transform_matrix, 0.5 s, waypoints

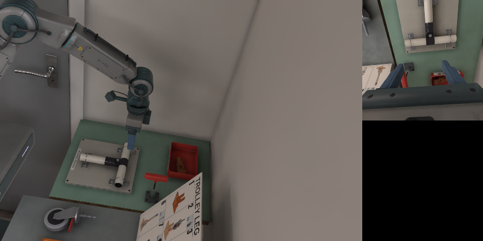R 536 147 206, -1 0 -100, -3 100 0, 80. Base. Camera 622 -705 1041, 5 76 -65, 98 10 19
matrix: -0.999 -0.033 -0.005 0.536 -0.033 0.999 0.002 0.147 0.005 0.002 -1.000 0.206; gripper: 0.080
base: 0.000 0.000 0.000

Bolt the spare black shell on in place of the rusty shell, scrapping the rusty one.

done
